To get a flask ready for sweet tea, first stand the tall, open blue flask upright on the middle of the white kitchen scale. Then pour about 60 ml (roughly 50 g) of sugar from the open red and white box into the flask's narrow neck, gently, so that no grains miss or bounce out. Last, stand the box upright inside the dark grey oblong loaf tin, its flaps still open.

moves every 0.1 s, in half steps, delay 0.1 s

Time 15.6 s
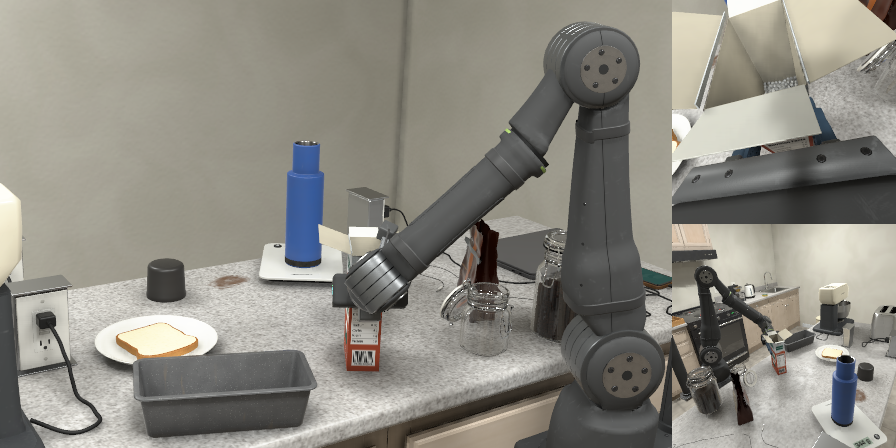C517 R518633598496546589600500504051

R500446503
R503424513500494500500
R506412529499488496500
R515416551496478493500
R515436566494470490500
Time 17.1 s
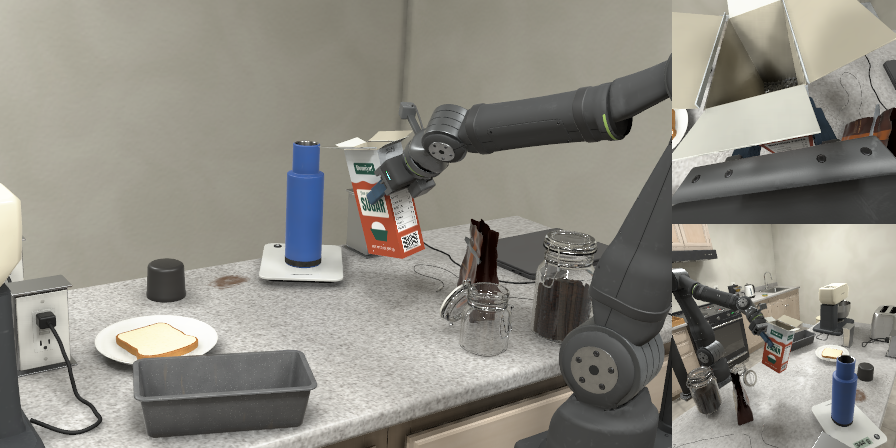C517 R527600641462562569577480560051

R507488552501482492500
R506486553501482492500
R506486553502482490500
R507488554502482490500
R505488561502480490500
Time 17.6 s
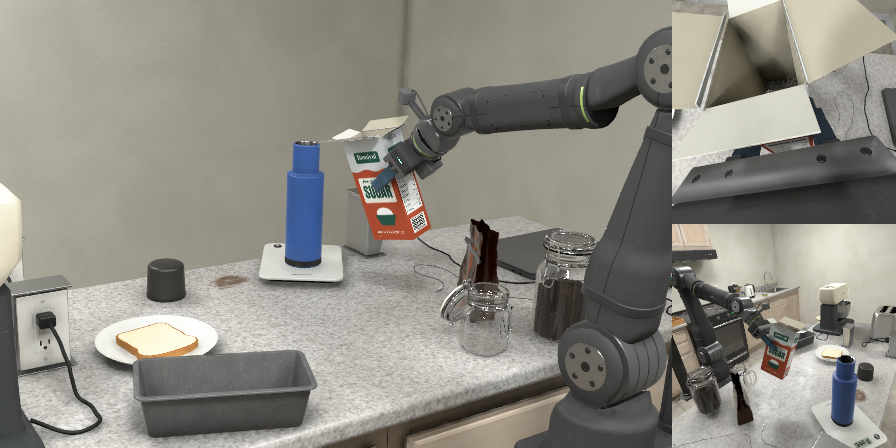C517 R528597656456566561564474573051

R505486567504478489500
R504484581504474486500
R503482590505472485500
R500482595507470483500
R498482596507468483500
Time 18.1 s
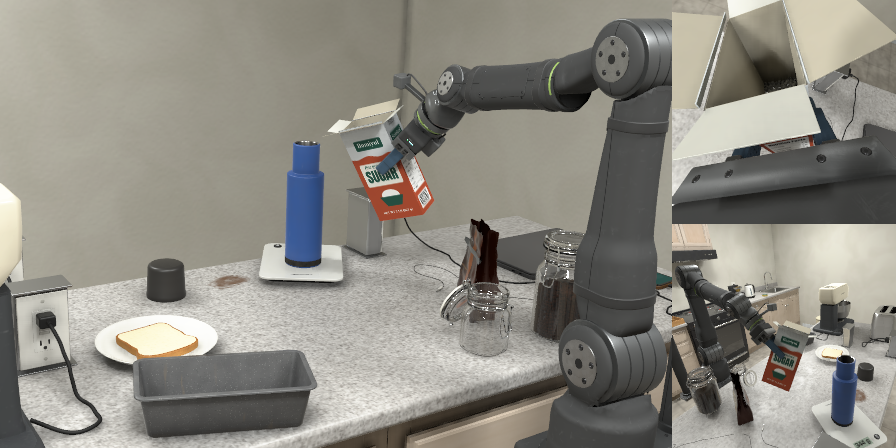C517 R529593678451570551540466585051

R497480603508468482500
R494480600510468484500
R491478597511468485500
R487478595511468485500
R485478592514470485500
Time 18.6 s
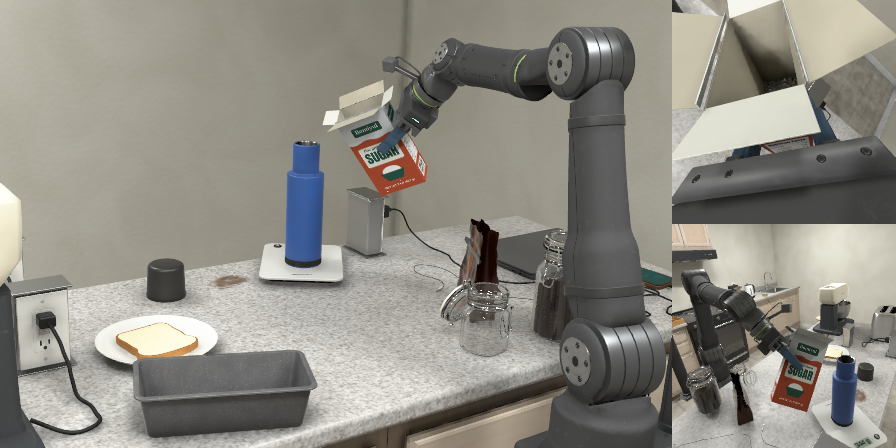C517 R527589705448575540506456590051

R480478591515470484500
R480474584518470484500
R476474579518472484500
R472474569521474485500
R469476550525478483500
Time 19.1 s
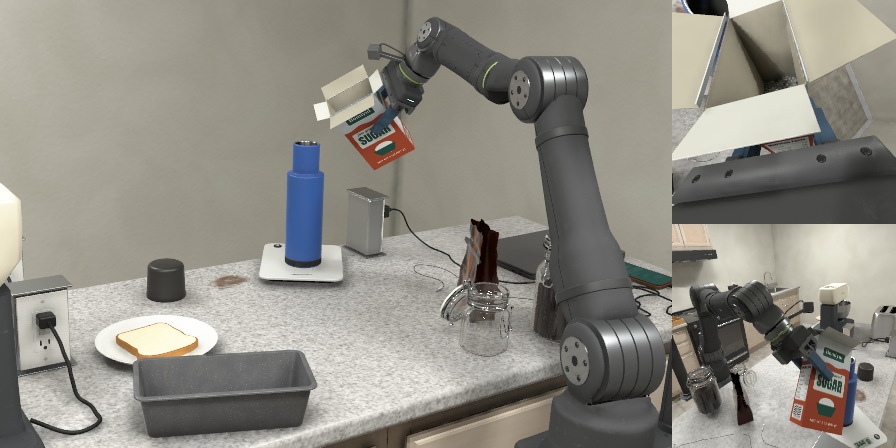C517 R521584727449578536474446580051

R469472522528484481500
R467472492530490480500
R465470469533496480500
R470472462533500480500
R477470464533500480500
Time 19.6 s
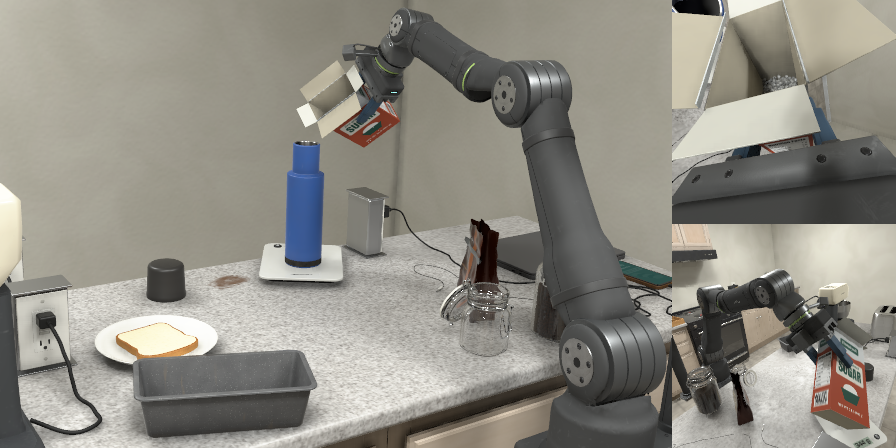C517 R512578725460575553456434561051

R481470469533500480500
R486470478528500481500
R491472487525500483500
R496478493521500487500
R498484494513500491500
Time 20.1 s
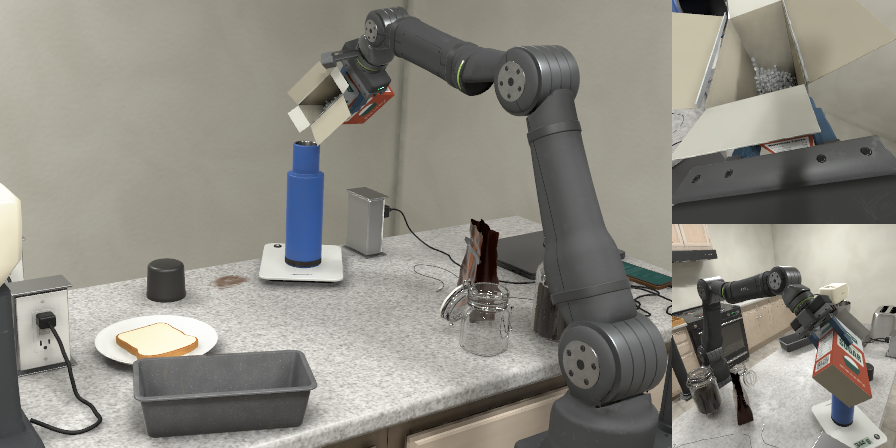C517 R508571720472566570445429544051

R500494497507500496500
hold
hold
R500496500
hold
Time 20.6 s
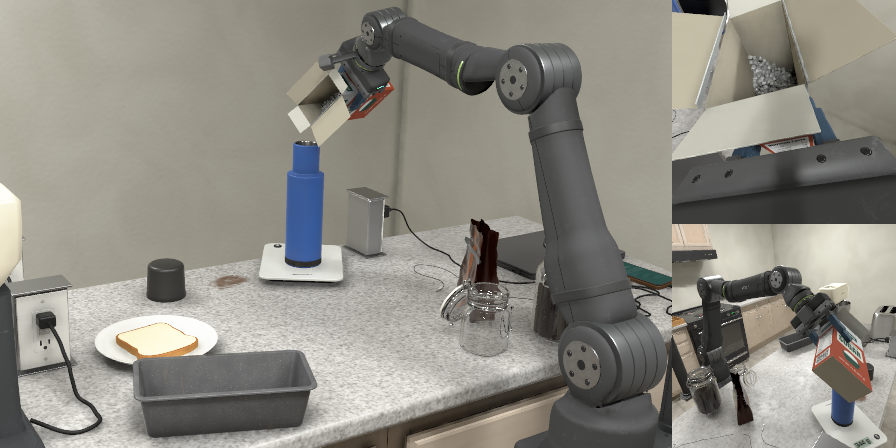C517 R508571720472565571444429542051

hold
hold
hold
R497490497509500495500
R496486493515500490500
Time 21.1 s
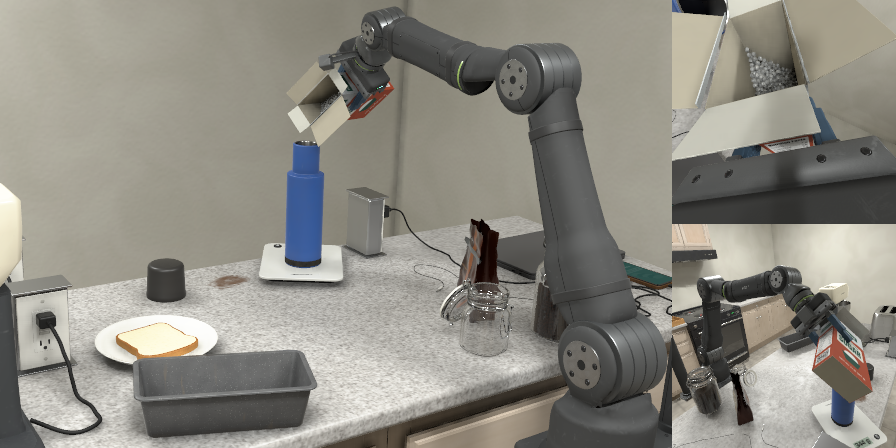C517 R508570720473564572443429541051

R495484491516500488500
R496484493516502491500
R496486493515500493500
R495486491513500491500
R495488494513500491500
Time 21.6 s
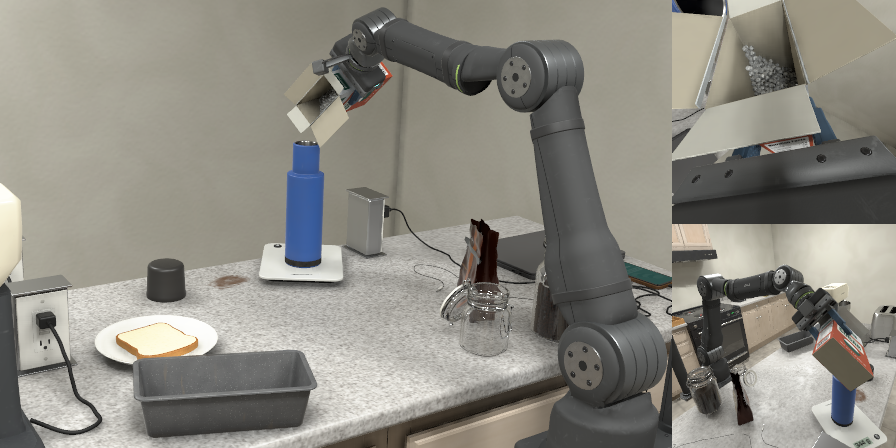C517 R507567718479557580437430533051

R498488494512500492500
R499490496509500495500
R496492495507500496500
R497494497507500496500
R500496497
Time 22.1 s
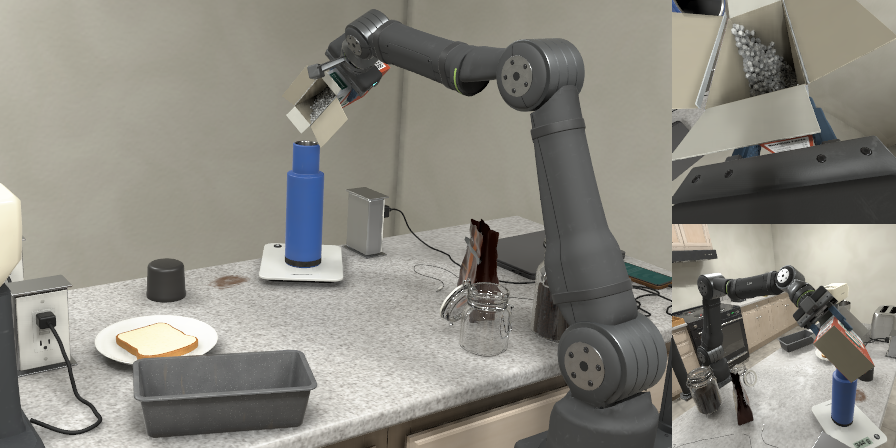C517 R506565717481552583433431528051

hold
hold
hold
hold
hold
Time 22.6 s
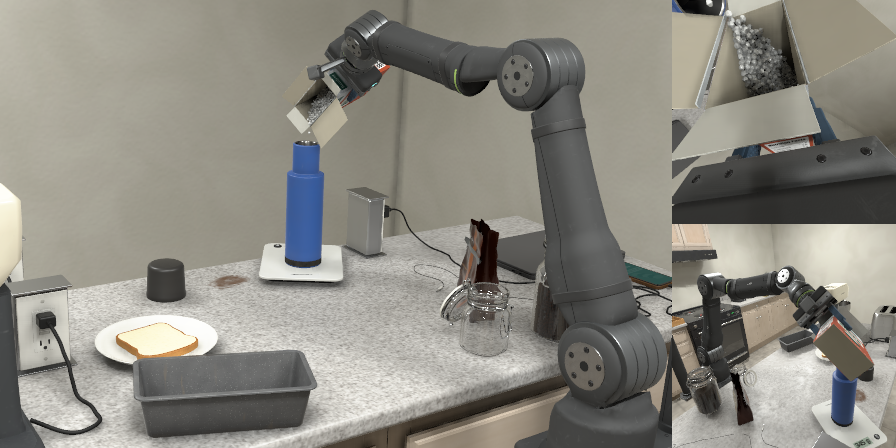C517 R506565717481552583433431528051

hold
hold
hold
hold
hold
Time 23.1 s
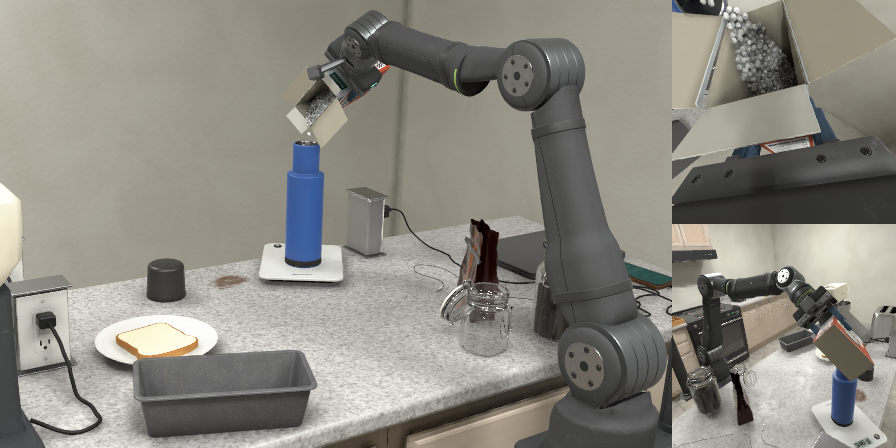C517 R506565717481552583433431528051

hold
hold
R499496498504500499500
R499494498
R499496498504500499500
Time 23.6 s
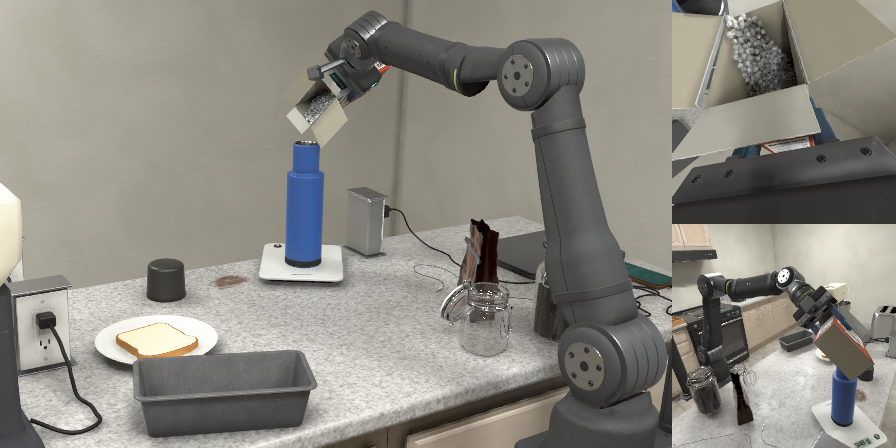C517 R506565716481551584433431527051

hold
hold
R502496499
hold
hold
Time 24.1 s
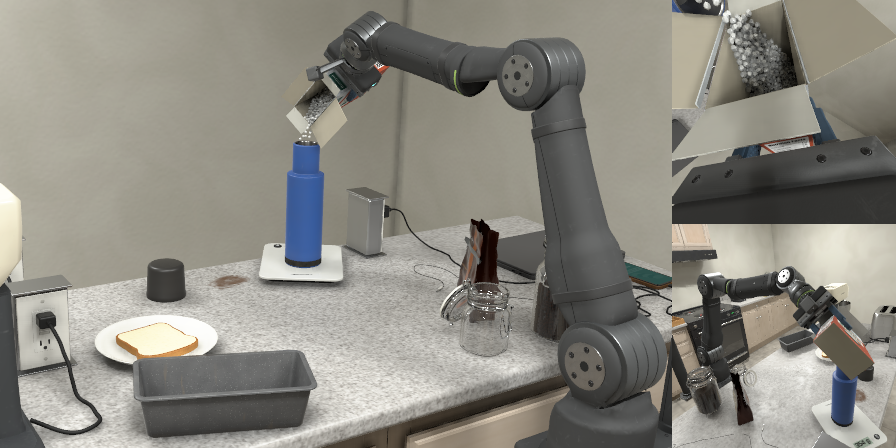C517 R506565716482551584433431527051

hold
hold
hold
hold
hold
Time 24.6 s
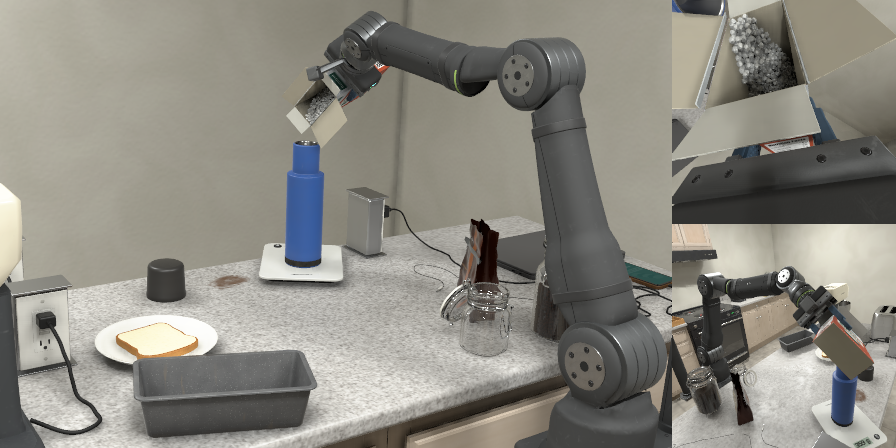C517 R506565716482551584433431527051

hold
hold
hold
hold
R500496500
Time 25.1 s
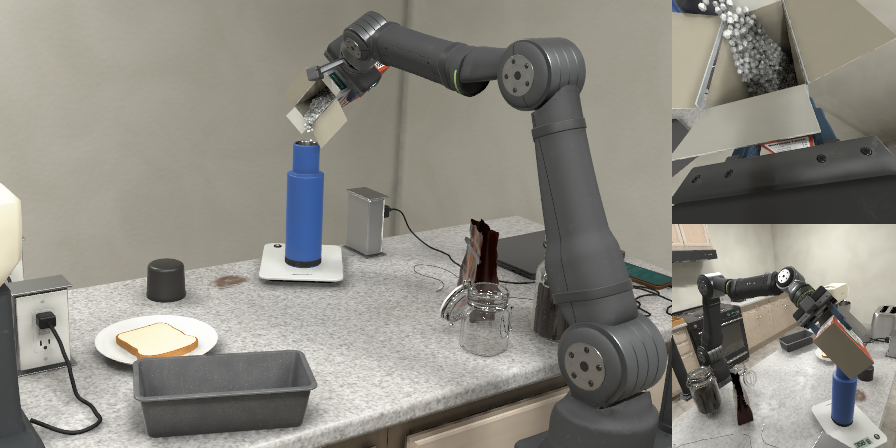C517 R506565716482551584433431527051

R499496498503500497500
R499496498
hold
R502496499503500500500
hold
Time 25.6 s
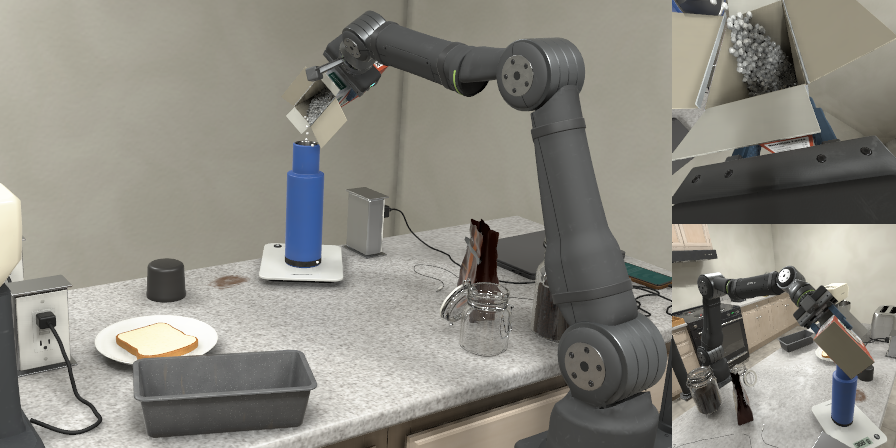C517 R506565716482551584432432527051

R500496500
hold
hold
hold
hold
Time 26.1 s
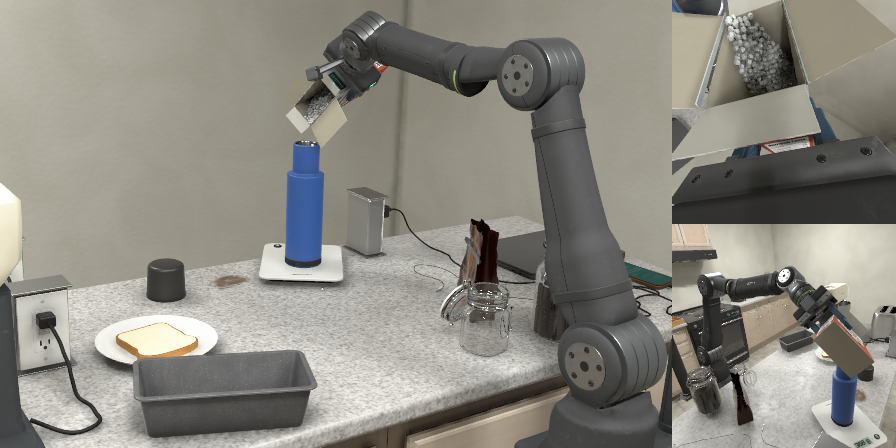C517 R506565716482550584432431527051

hold
hold
hold
hold
hold
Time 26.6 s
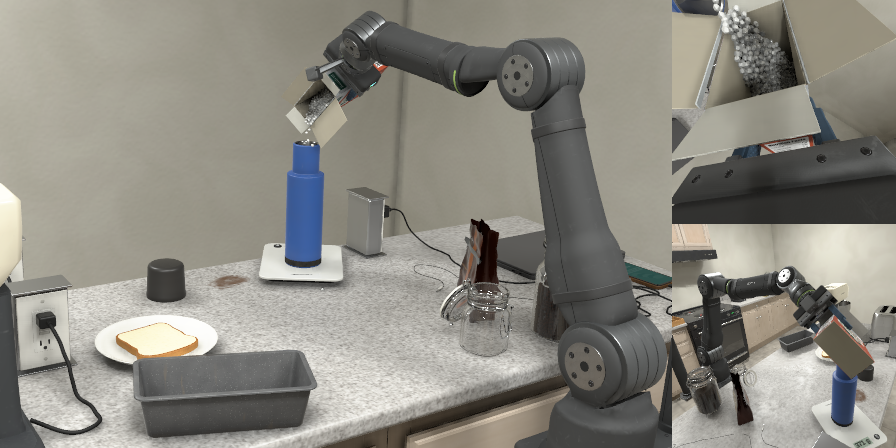C517 R506565716482550584432431527051

hold
R502496499504500499500
hold
R499496498
hold
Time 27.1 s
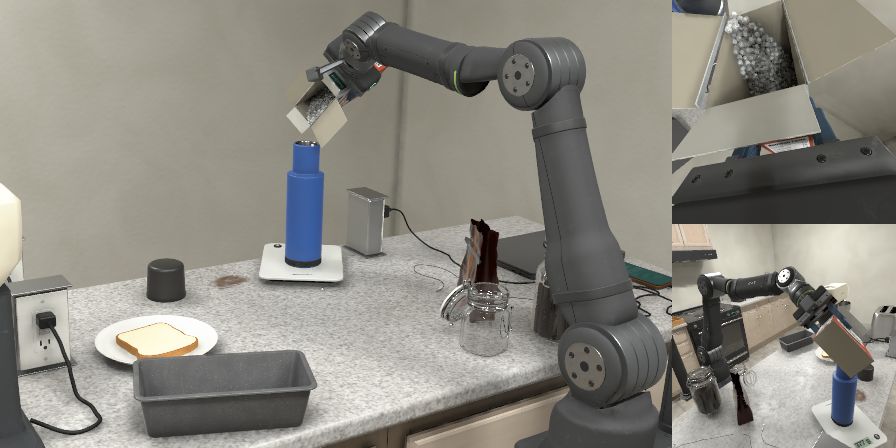C517 R506565716482550585432431526051

hold
hold
hold
hold
hold
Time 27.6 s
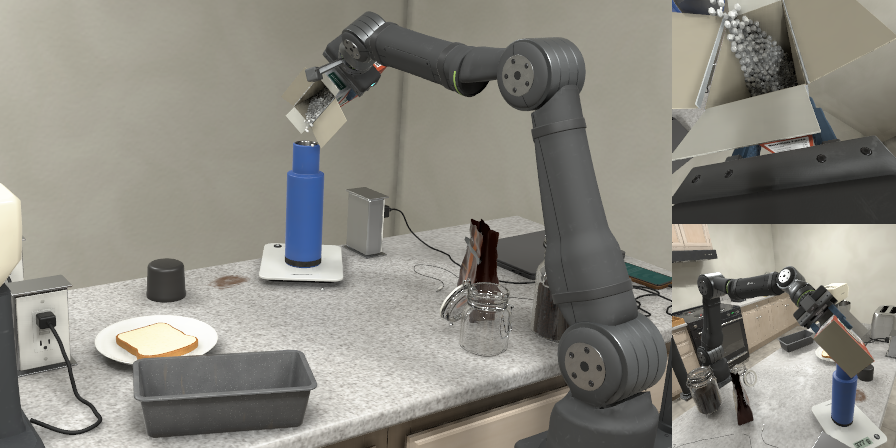C517 R506565716482550585432431526051

hold
hold
hold
hold
hold
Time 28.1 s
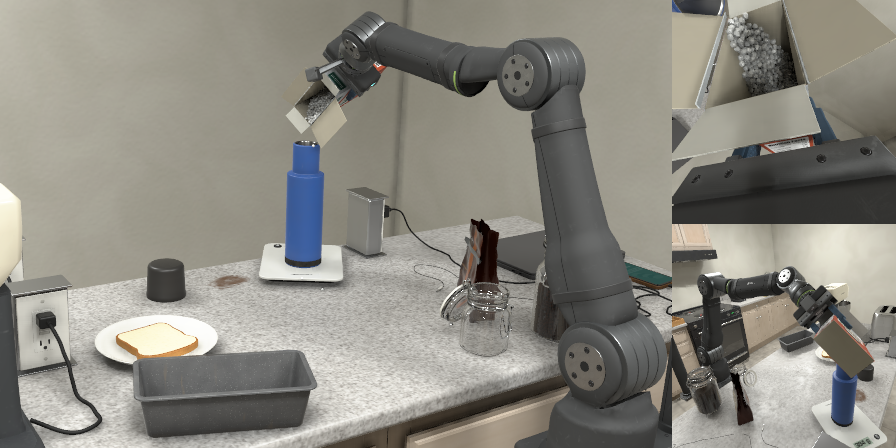C517 R506565716482550585432431526051

hold
hold
hold
hold
hold
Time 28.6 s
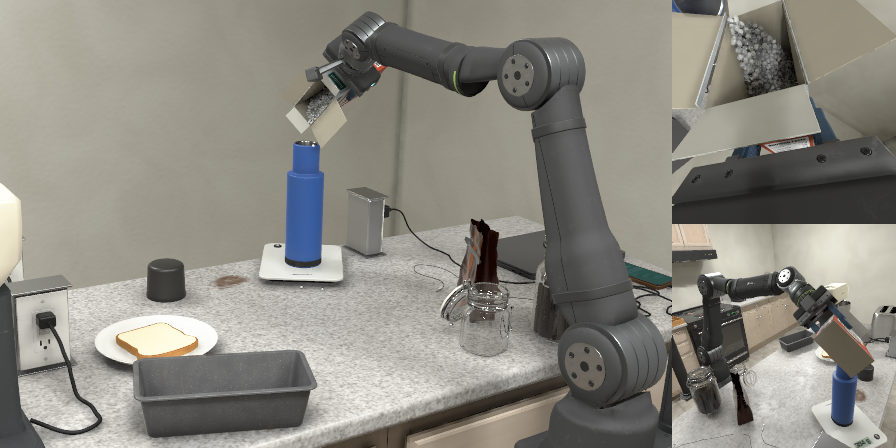C517 R506565716482550585432431526051

hold
hold
hold
hold
R502496499504500499500
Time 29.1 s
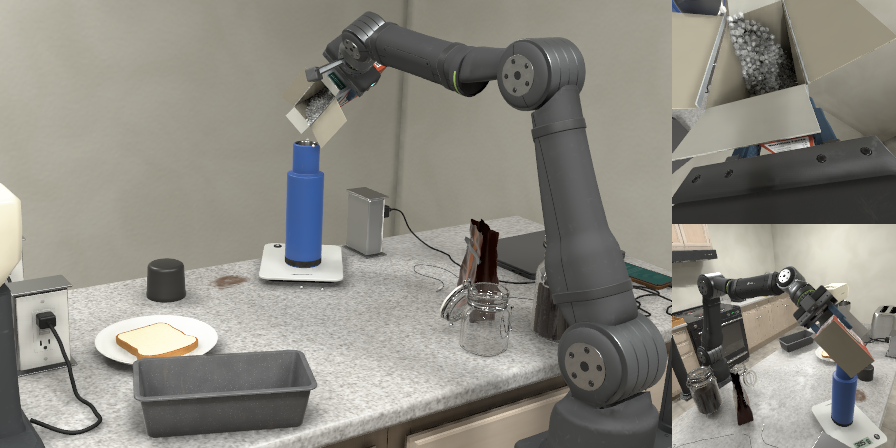C517 R506565716482550585432431526051

R500494497506500498500
hold
hold
hold
hold
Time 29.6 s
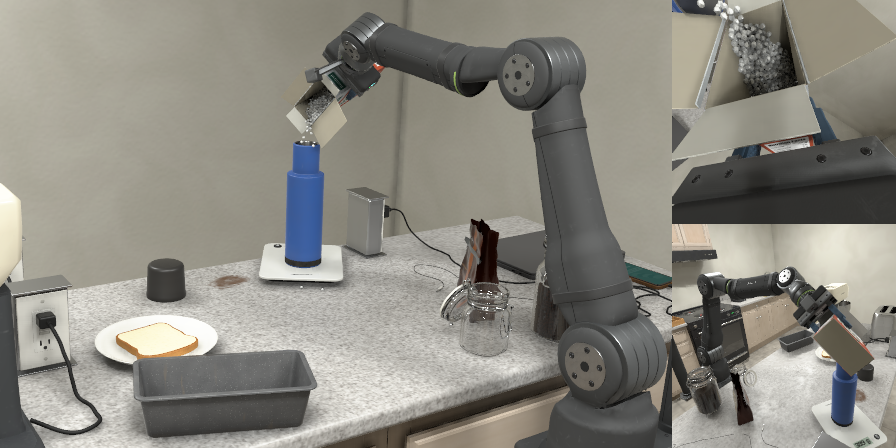C517 R506564716483549586431432525051

hold
R500496500
hold
hold
hold
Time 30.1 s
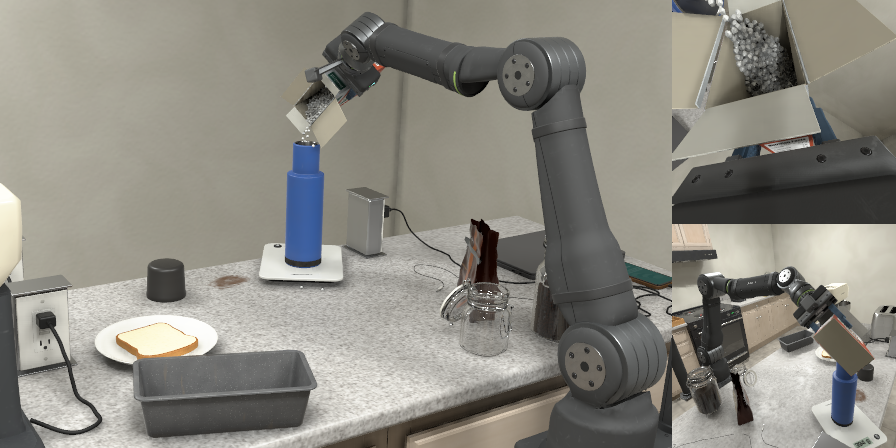C517 R505564716483549586431432525051

R507506508492500507500
R510514515481500514500
R512518516477500517500
R509516513477500517500
R510516512477500517500
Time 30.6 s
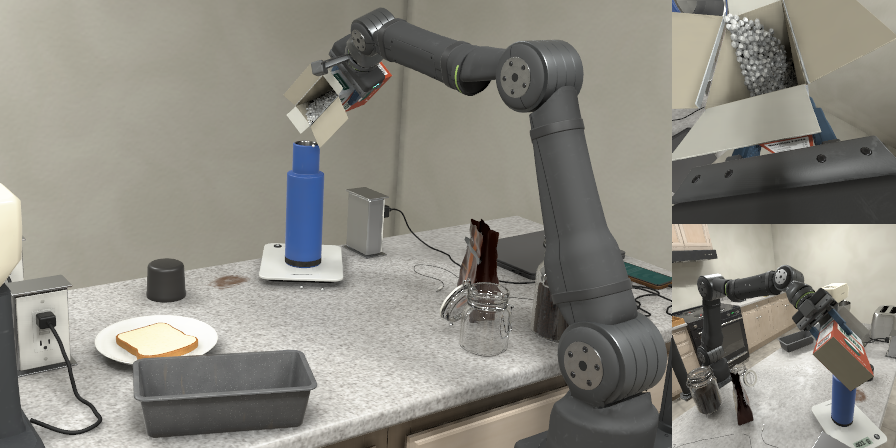C517 R508568719476560576440429537051

R508520512477500517500
R509520511477500517500
R508522509477500517500
R508522509477500517500
R507520508477500517500
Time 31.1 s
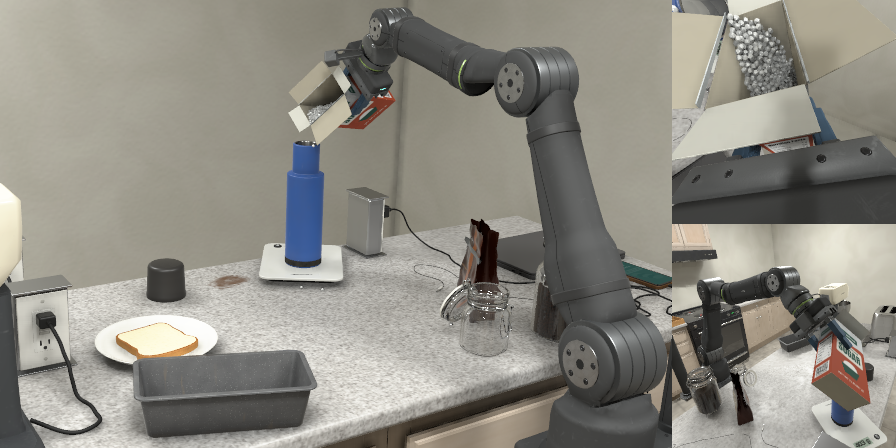C517 R510575722466572560451431554051

R504512505488500510500
hold
hold
hold
R500496500501500502500
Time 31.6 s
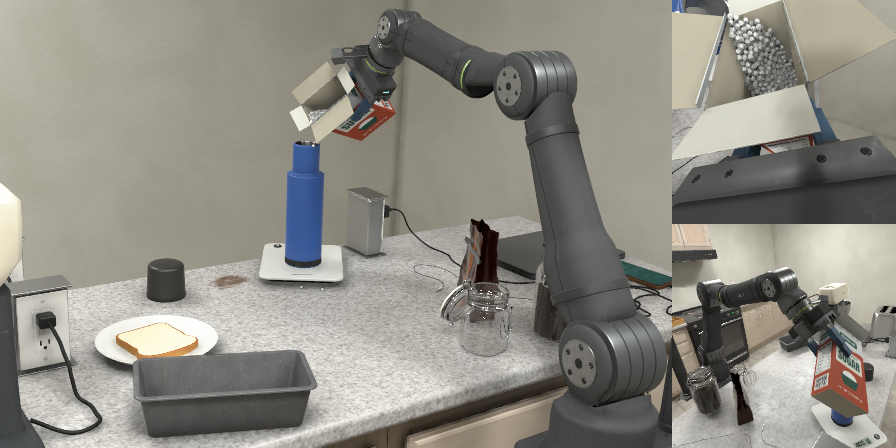C517 R510577722462574556454433558051

hold
hold
R504500505497500503500
R509504513492500507500
R517508525485500510500
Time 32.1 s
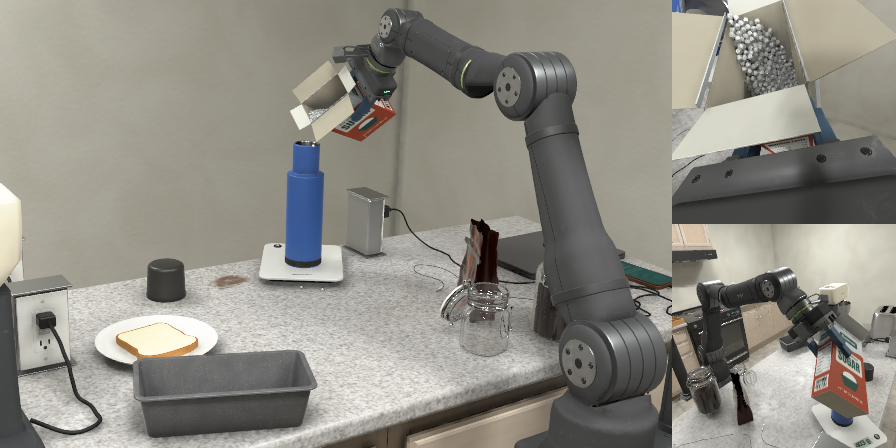C517 R511578724460575553456434561051

R523510530479500515500
R527516532474500519500
R527516525471500522500
R524518498471498522500
R521518466471498522500
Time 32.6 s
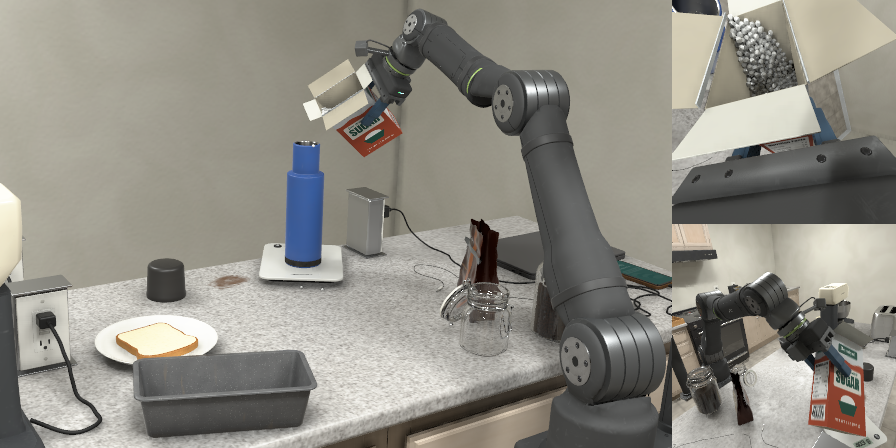C517 R517582729446578533467445576051

R517514428473498521500
R514514403473496518500
R510510386478496514500
R505510390482496510500
R502506385487496509500
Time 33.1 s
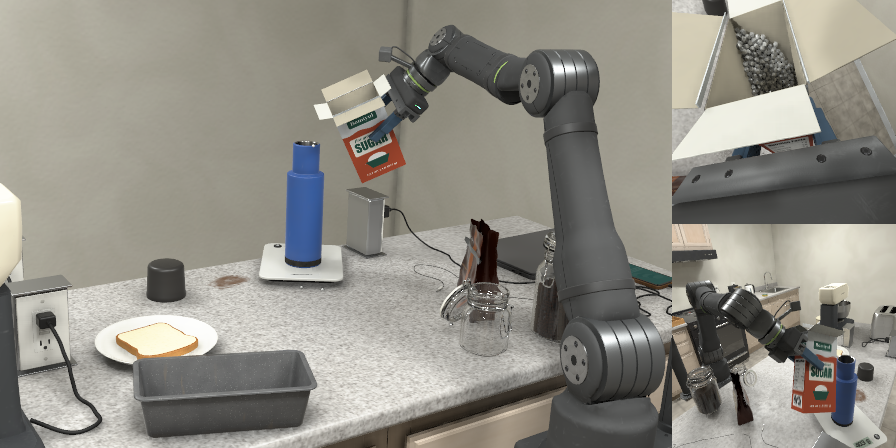C517 R520586703434573514472458587051

R501508388488498508500
R499506382488498508500
R497506386490496506500
R494504386490496506500
R490504387490496506500
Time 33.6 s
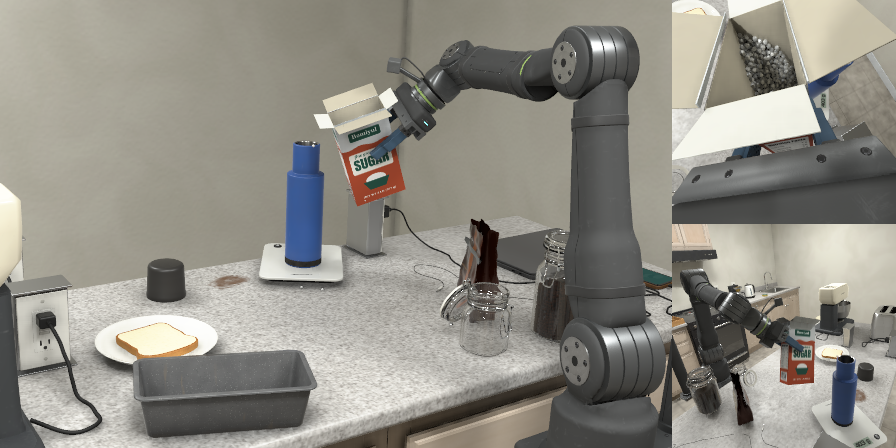C517 R519589673428570505473466590051

R486504385490496506500
R484504390490496506500
R480502388490496506500
R476502386490496506500
R473504392490496506500
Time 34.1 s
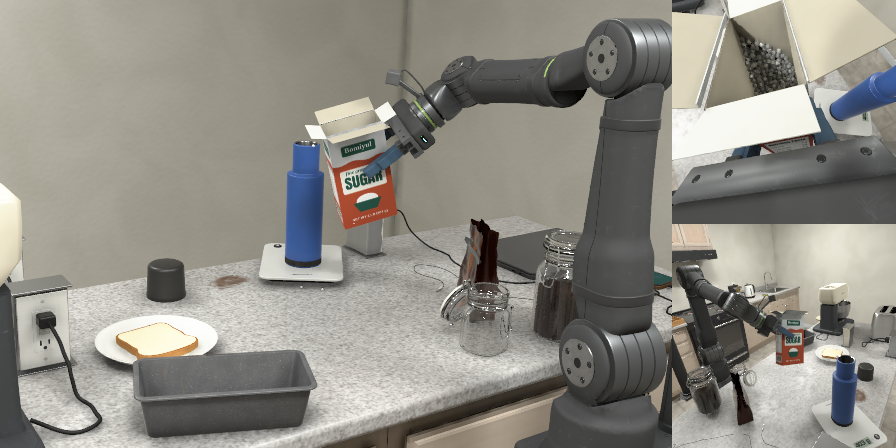C517 R514590642425566497472473592051

R469504390490496506500
R464504391490496506500
R463502392490496506500
R460502392490496506500
R457502395490496506500
